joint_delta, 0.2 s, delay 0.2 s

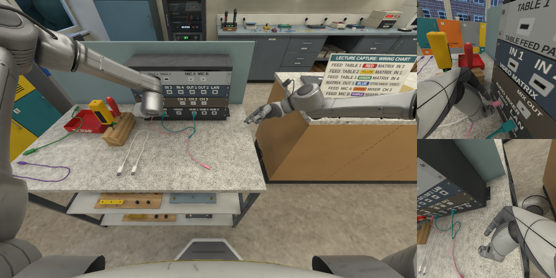R joints 82 74 -107 96 -23 30 -155, 617 -180 998, -31 85 -43, 81 0 -59, 14, tips 15 29 134, 16 73 135, 7 47 80, -11 43 71. L joints 106 49 -126 93 -121 68 -3, 726 306 957, 61 -5 -79, -9 -100 0, 6, tips 16 -33 134, 18 -61 135, 7 -49 68, -11 -47 60. Torso joints 715. Base. Head 0 48. Camera 137 -1 1411, 67 0 -75, 0 -100 0

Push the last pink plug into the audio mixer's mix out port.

R500499500498501501500499t500500500i500500500m500500500r500500500 L549630505733307390411507t500502500i498490500m500501509r500503510 B500500500 E500499
